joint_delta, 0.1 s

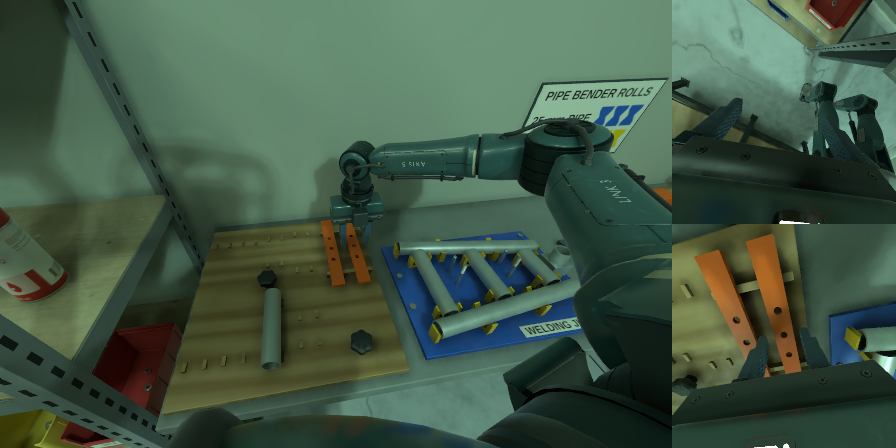R joints 93 46 -106 87 -87 77 55, 511 -262 52, -1 0 -100, -25 -97 0, 44. L joints 107 117 -88 139 -82 107 -152, 201 421 175, 0 0 -100, 8 -100 0, 110. Torso joints 372. Base. Head -24 40. Camera 107 -34 490, 70 -31 -64, -41 -91 0

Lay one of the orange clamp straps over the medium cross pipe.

R489495481490498468501500 B500500500
